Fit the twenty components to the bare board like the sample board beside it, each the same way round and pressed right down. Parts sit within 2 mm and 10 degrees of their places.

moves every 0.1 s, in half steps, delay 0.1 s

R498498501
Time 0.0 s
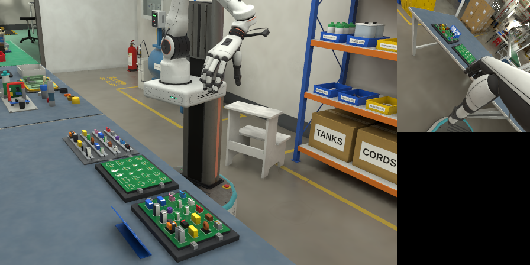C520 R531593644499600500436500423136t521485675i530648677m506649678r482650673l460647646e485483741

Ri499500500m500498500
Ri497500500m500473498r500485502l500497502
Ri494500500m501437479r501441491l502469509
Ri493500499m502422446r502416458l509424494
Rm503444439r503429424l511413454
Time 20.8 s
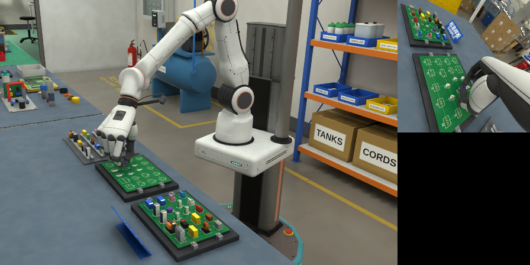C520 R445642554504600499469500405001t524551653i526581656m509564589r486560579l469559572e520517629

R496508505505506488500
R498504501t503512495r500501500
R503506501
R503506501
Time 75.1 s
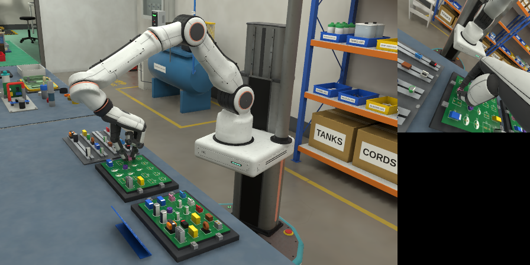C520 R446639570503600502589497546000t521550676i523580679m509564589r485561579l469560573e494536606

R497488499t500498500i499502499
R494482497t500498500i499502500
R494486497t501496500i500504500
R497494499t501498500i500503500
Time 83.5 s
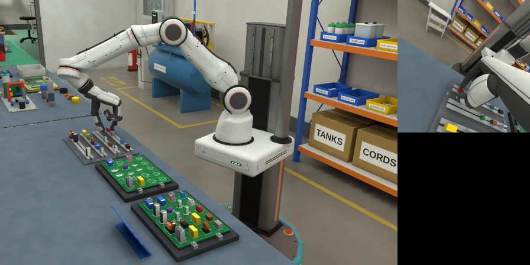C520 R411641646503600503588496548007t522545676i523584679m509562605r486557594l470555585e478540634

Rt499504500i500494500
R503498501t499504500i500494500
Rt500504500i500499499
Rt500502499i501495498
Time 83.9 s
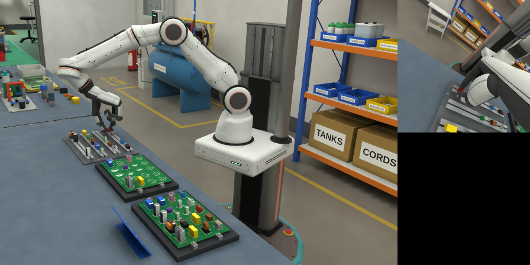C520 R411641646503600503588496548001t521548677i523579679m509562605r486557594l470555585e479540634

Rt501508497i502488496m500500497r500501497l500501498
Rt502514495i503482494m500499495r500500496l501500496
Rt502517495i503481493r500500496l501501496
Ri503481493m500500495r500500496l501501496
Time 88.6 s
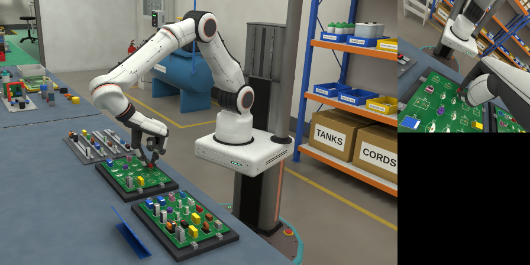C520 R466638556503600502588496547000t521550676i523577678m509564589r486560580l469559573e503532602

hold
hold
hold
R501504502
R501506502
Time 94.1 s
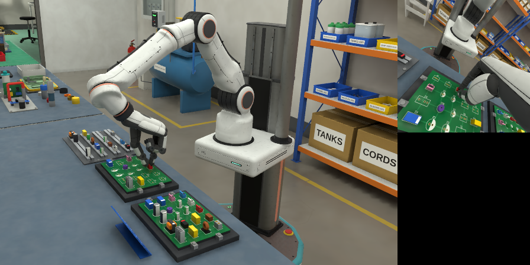C520 R464637555503600502588496548000t521554676i523576678m509562598r486558587l469557579e502533601

R495482515t500488501i498513500m500500503r500500503l501500502
R487478530t500484501i498518500m500500503l501499504
R472482553t500484500i499517500m500500503r500500503
R461492573t500491500m500500503r500500503
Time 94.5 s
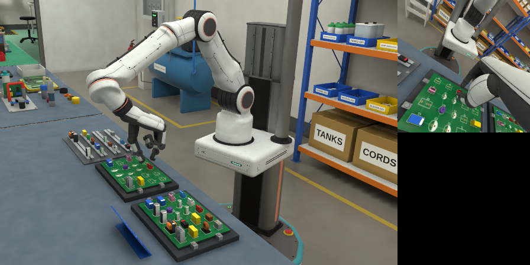C520 R462633559503600501588497548015t521540677i522591678m509562601r486558590l470556581e503531605

R454498588i500506500m500500503r500500503l500500502
R449500596501500502500m500500503
R447500597504500502500r500499502
R447500597l501500501
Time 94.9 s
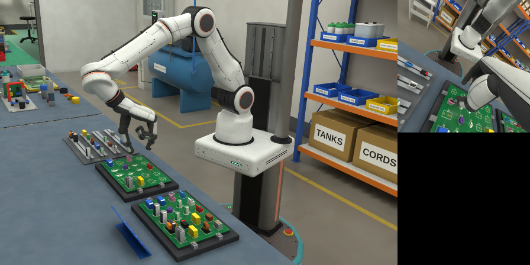C520 R451633578503600501588497548026t521534677i522599678m509562605r486558593l469556584e500529613

R447498597
R448498599
R450500595
R453502587504500502500
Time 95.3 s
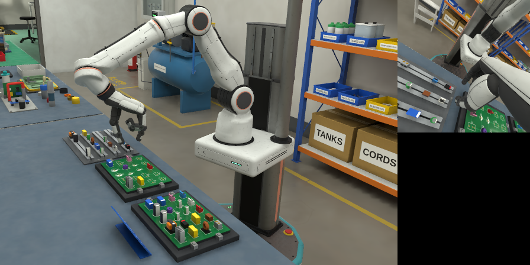C520 R440633599503600501588497548026t521534677i522599678m509562605r486557594l470556585e496529620

R461506573
R472510553
R485512529
R494510513
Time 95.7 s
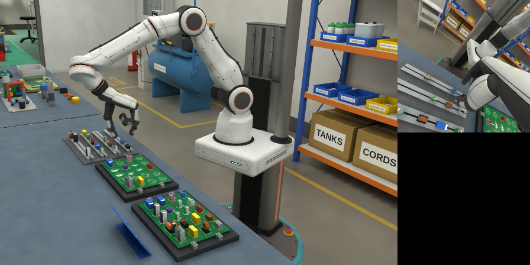C520 R432634613503600502588497548026t521534677i522599678m509562605r486557594l470556585e493530623

hold
R502500499
R502500499
hold
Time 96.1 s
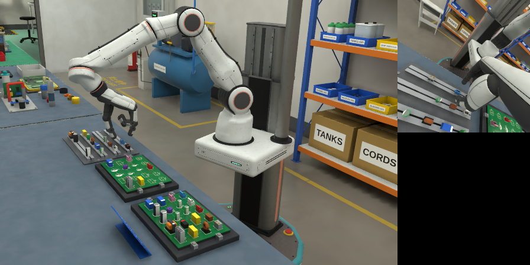C520 R432635613502600503588497548026t521534677i522599678m509562605r486557594l470556585e493530623

hold
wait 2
R503512501500498500500t500505500i499496500
R503524501500496500500
R502526499t500505500i500495500
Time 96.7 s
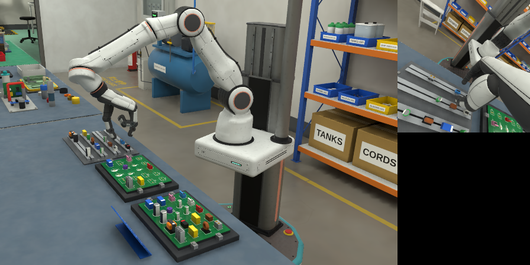C520 R432638613503600503587496549023t521536677i521598678m509562605r486557594l470556585e492531623

R500522500t500504500i500495500
R501512502t500504500i500495500
Rt500504500i500495500
Rt500504500i500495500
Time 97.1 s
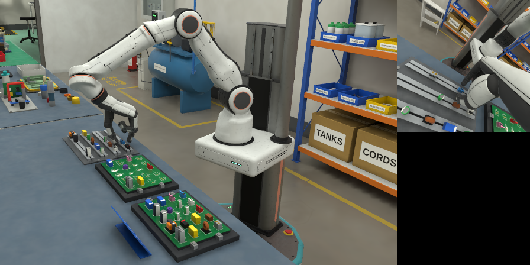C520 R432642613503600503587496549015t521541677i521592678m509562605r486557594l470556585e491532622

Rt500504500i501495500
Rt500504500i501495500
Rt500504500i501495500
Rt500504500i500495500
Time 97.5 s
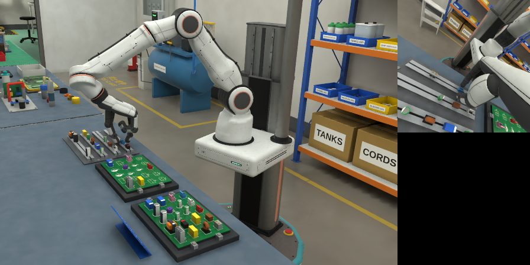C520 R432641613502600503587497549007t522546677i522586678m509562605r486557594l470556585e491532622

Rt500504500i500495500
Rt499505500i500495500
Rt500505500i501495500
Rt500502499i501497499
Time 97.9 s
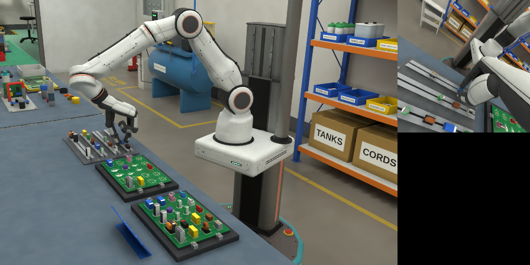C520 R432641613502600503587497549000t521550677i522581679m509562605r486557594l470556585e491532622

Rt501508497i502491497m500500497r500501497l500500498
Rt501514495i502485494m500499495r500500496l500500496
R502494499t502517494i503483493r500500496l501500496
R502484496t502517495i503483494m500500495r500500496l501501496
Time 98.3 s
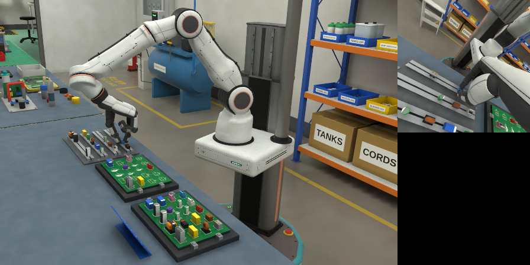C520 R432641613502600503587496549000t522552676i523579678m509562602r486557591l470556582e491532622

R506472490m500500495r499500496l501501496
R515472478r499500496
R526478457m500500496r500501496l500501497
R534488439500502500500m500500496r500501496l500501497
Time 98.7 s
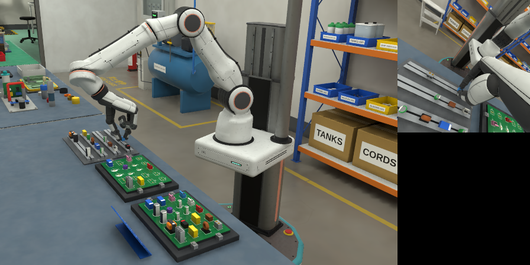C520 R434637610502600503587497549000t522552676i524580678m509561596r486557586l470557577e494530621

R542494423500504500500
R548498418m500500496r500501497l500501497
R551498411500502500500
R548498418499504498500m500501497r499502498l500501498
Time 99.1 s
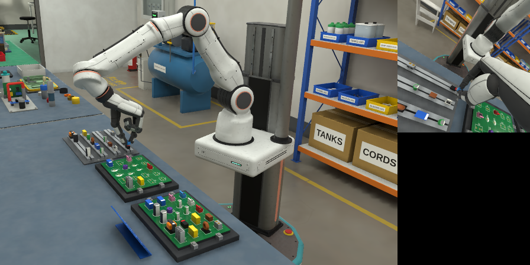C520 R443635593502600504588497548000t522552676i524580678m509562592r486558582l469558574e498529615

R544500424
R537502435497502499500m500502499r499502498l500501499
R526502453
R516502472
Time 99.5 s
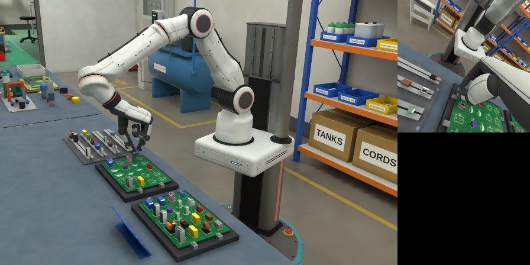C520 R452636577502600504589496546000t522552676i524580678m509563589r486560580l469559572e500530610

R507502489
hold
R501500502
hold
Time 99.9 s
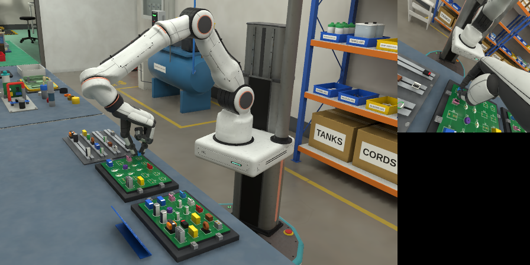C520 R453636574502600504589496546000t522552676i524580678m509564589r485560579l469560572e500530609

Rt503516495r500501500
hold
hold
hold
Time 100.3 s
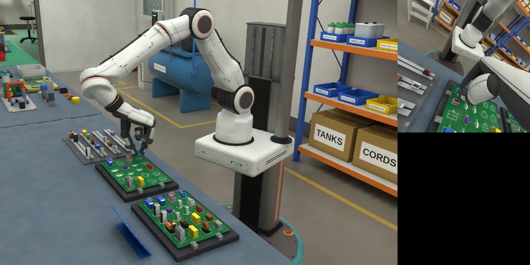C520 R453636574502600503589497546000t522552676i524580678m509564589r486561580l469560572e500530609

hold
R500504500500502500500
R500508500
R500508500
R501506502
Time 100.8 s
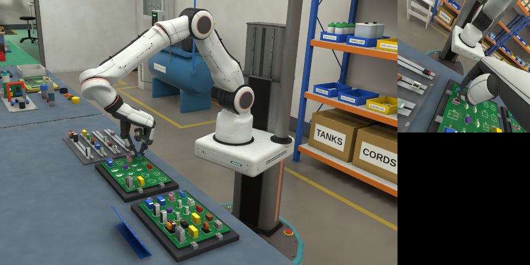C520 R453638574502600503589496545000t522552676i524580678m509564589r486561580l469560572e499531609

R501504502
R503502501
hold
R501502502
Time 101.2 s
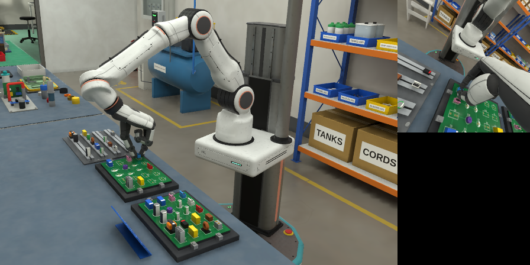C520 R453638574502600503589497545000t522552676i524580678m509564589r486561580l469560572e499531609

hold
hold
R501504502
R503506501
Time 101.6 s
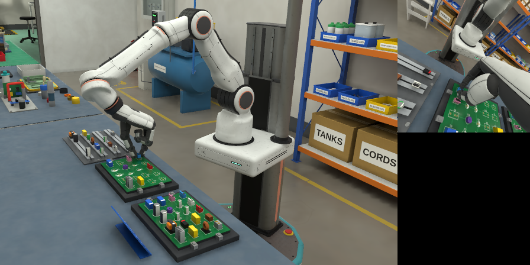C520 R453638574502600503589497545000t522552676i524580678m509564589r486561580l469560572e499531609

R503508501t504516495
R500510500
R500506500
hold
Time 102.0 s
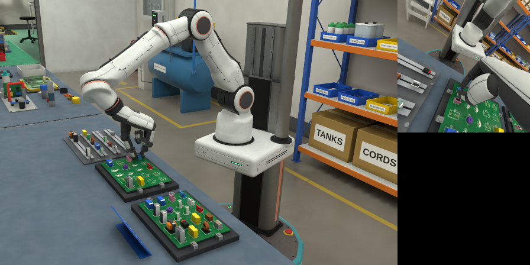C520 R453639574502600503589497545000t523553676i524580678m509564589r486561580l469560572e499531609

hold
R499502503499500498500t501508498i500491497
R499498503t499500500i500499500
Rt500499500i500501500
R501496502t501499500i501501500
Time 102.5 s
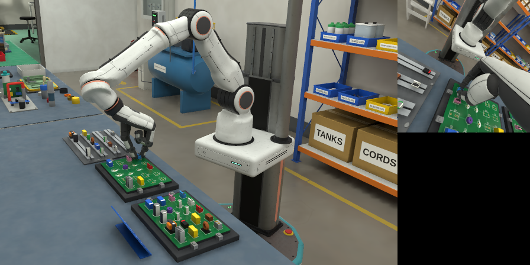C520 R453639574503600503589496545000t522551677i523581679m509564589r486561580l469560572e499531609

R498490501t501498500i500502500
R495484498t501498500i500502500
R496486498t500497499i499503499
Rt500499499i500502499
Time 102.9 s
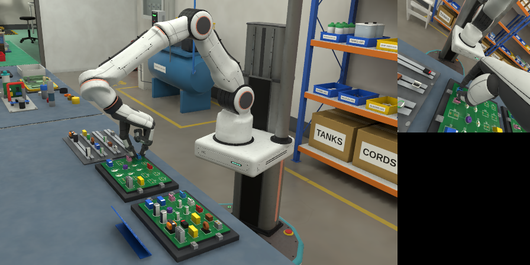C520 R452637574503600503589496545003t523549677i524583679m509564589r486561580l469560572e499531609

Rt499499500i499502500m500501504r500498506l500499502
Rm500498509r500498505l501497507
Rt499501501i499499500m499498515r500497513l502496512
Rt499504500i500494500m499498512
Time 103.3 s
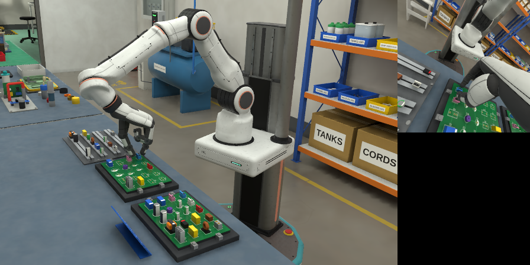C520 R452637574503600503589496545005t522548676i523586678m510563596r486559585l469557577e499531609

Rt499505500l501499506
Rt499505500i500495500
Rt500504500i500494500
Rt500504500i500494500
